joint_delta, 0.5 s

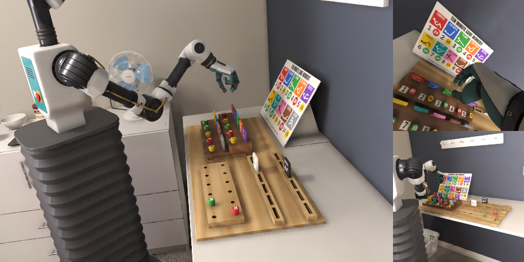R joints 44 -7 85 -29 -94 30, 604 -248 1130, 7 -1 -100, 79 -62 6, 16, tips 15 31 124, 24 63 126, 6 62 125, -10 40 64, -22 40 58. Torso joints 457. Base. Camera -369 -1333 1574, 53 75 -39, 78 -62 -12

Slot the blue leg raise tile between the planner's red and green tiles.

R465504543500494489500t500500500i500500499m500500500r500500502l501500502 B500500500
